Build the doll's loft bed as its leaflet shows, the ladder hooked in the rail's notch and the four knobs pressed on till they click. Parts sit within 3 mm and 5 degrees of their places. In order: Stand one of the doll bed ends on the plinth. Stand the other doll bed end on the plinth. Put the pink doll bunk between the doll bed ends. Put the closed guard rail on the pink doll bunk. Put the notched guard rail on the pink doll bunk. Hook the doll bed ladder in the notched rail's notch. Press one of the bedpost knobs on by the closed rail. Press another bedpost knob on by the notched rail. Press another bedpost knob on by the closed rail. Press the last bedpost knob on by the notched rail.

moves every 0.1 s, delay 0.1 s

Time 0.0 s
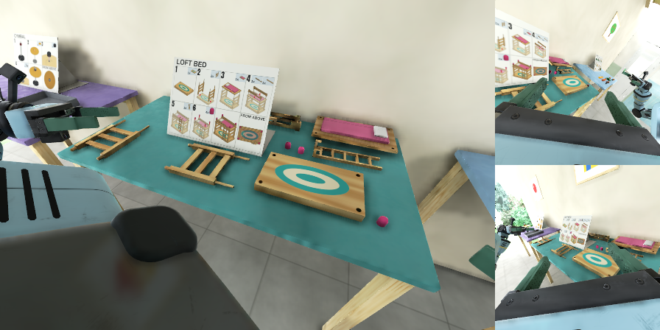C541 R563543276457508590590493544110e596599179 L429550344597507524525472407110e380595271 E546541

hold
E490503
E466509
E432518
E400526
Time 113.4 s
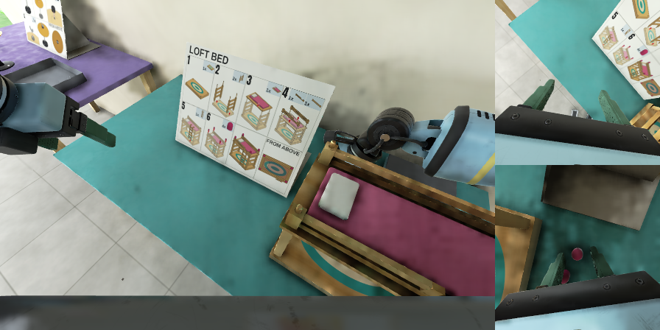C553 R556624325471596501505500600047e625553272 L431563306497591542600500507084e364534255 E500553

R499504500
R500502500
hold
hold
hold
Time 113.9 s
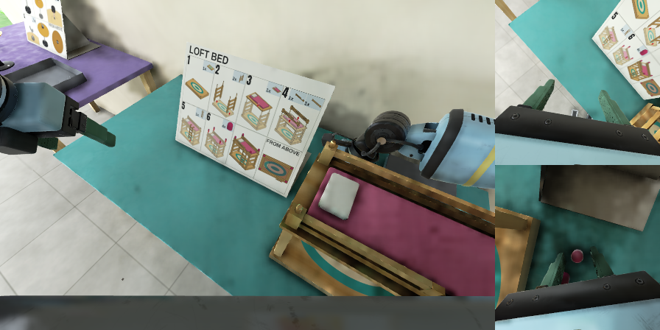C553 R555625325471596501505500600047e625553272 L431563306497591542600500507084e364534255 E500553

R500500500499499501460
R500500500499499501460
R500500500500500501461
R499500500500500500500
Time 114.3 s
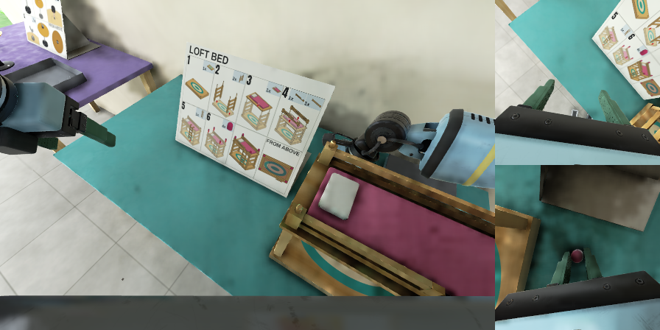C553 R555625325470595500504501600021e625553272 L431563306497591542600500507084e364534255 E500553

R500500500
hold
hold
hold
R500492500
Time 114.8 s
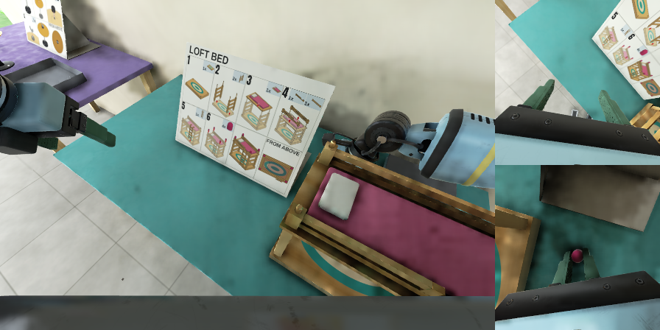C553 R555625325470595500504501600020e625553272 L431563306497591542600500507084e364534255 E500553

R501484500
R503476500501501501500
R507470500503501501500
R511460500505502501500
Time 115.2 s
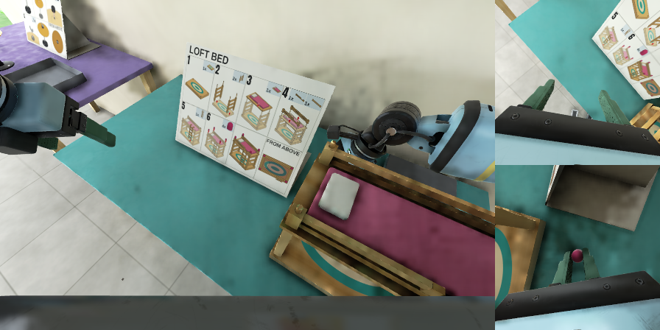C553 R556617325469595502505500600020e626551271 L431563306497591542600500507084e364534255 E500553

R515452500505503501500
R517447501506504502500e514479482
R517446501506504502500e515479479
R516445500506504502500
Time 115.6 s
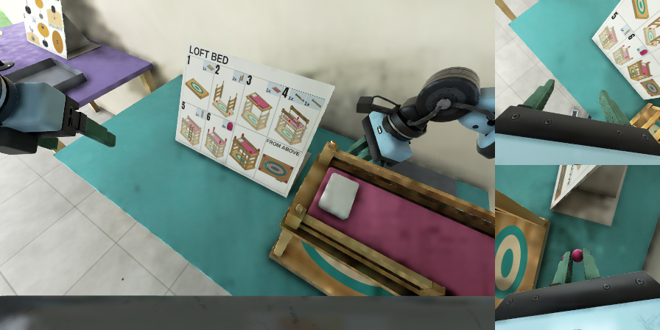C553 R563594325467594513510490599020e634542262 L431563306497591542600500507084e364534255 E500553

R514444499506504501500
R507444496504506501500
R499445493502509502500
R487450489500511502500
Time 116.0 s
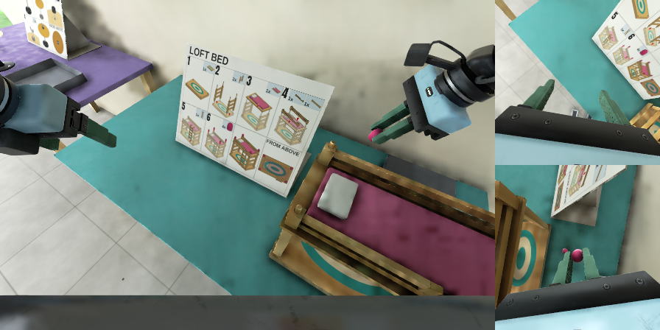C553 R567573324467592522518484597020e636537257 L431564306497591542600500507084e364535255 E500553

R477455486497512501500e491479511
R468462484494512501500e487477517
R463469482492512502500e482477521
R460473481492513502500
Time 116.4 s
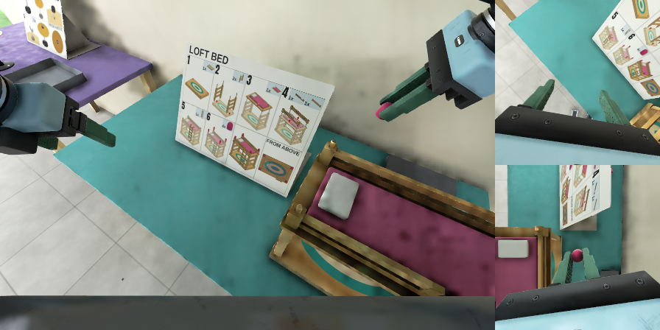C553 R554552317469593522538491592020e631526263 L431563306497591542600500507084e364534255 E500553

R461476481492513501500
R464488482493510500500
R470502484495507499500
R480515489497504499500
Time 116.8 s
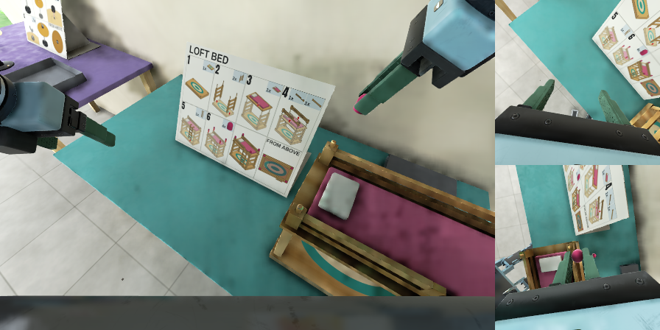C553 R539547309472595517551499586020e622518272 L431563306497591542600500507084e365534255 E500553

R490520494498502499500
R497519497
R499514499
R500510500e501501499
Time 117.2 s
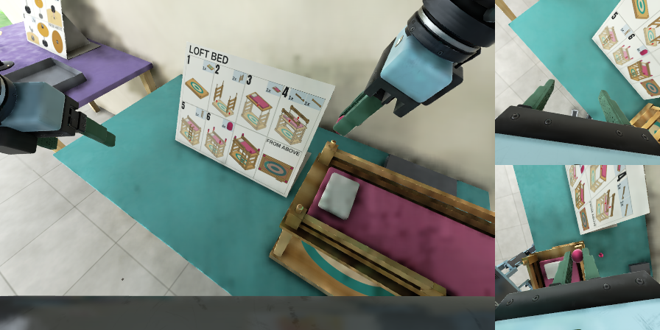C553 R536554307474595516553500585020e621521273 L431563306497591542600500507084e364534255 E500553

R500506501
hold
hold
hold
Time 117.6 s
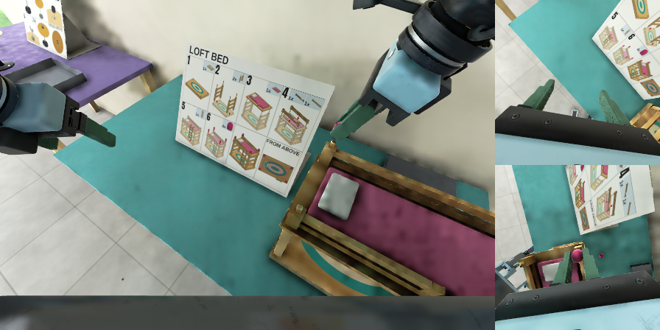C553 R536556308474595516553500585020e621521273 L431563306497591542600500507084e364534255 E500553

R500505500
R500510500
R500512500
R500509500501500499500
R500507500
